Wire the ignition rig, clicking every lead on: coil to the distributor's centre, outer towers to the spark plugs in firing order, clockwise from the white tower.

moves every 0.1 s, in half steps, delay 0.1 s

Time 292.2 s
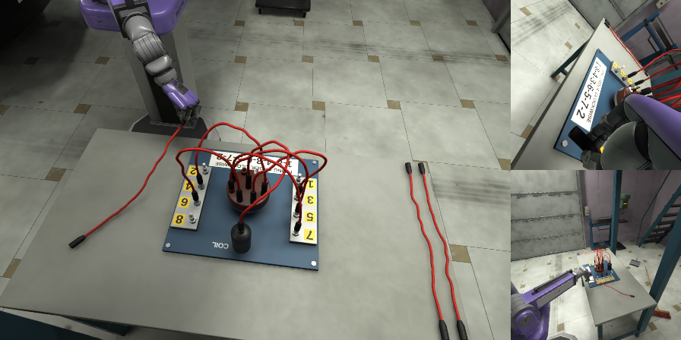C555 R456673423479596480592512463008t517536622i523560622m509557622r492528565l484531556e429617463

R574478543478514513500t502527487i499487496m496487494
R569478544474512512500t502525488i499487496
R565478545471512509500t502527487i498486496m499486493
R564478543468510506500t503530485i498485495m499484492
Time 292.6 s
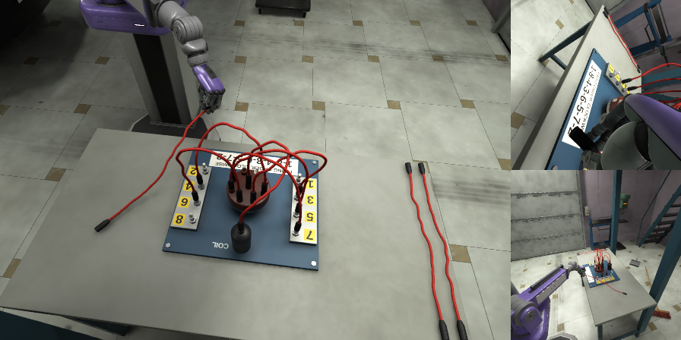C555 R472668432467588467586514451008t516536622i524561623m506557623r492528565l484531556e446615478

R563478536464504503500t504533482i497483494m499483491
R567478527462502505500t504534481i497482494m499482491
R576476509460504511500
R585474488459506517500t503528487i498486496m504488494
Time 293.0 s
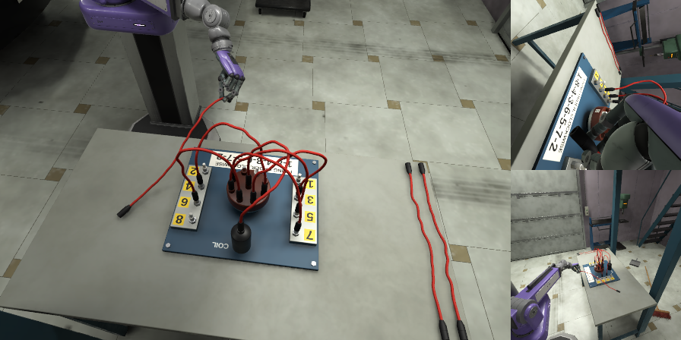C555 R486663438462575446584504446007t516536622i523561623m502556622r492528565l484531556e462619491

R586476460460508521500t503527487
R580480435463510526500t503530485i497485495m501486492
R572488417465508526500t503534482i497482494m499483491
R564498407465502524500t503535481i497481494
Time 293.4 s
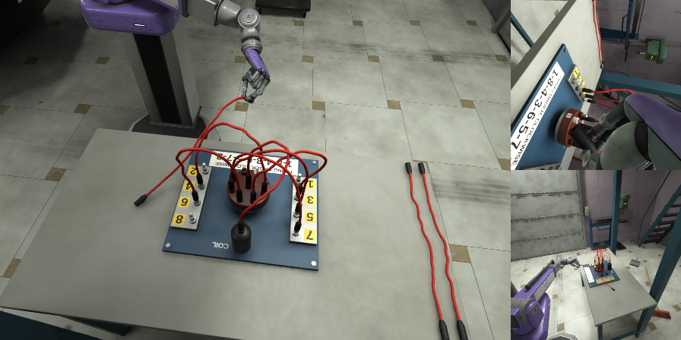C555 R504658428448550431580501440007t517536622i523561623m503556622r492528565l484531556e487626487

R552506400469498523500
R541512395472498522500
R527520389474496520500
R518524385475494518500
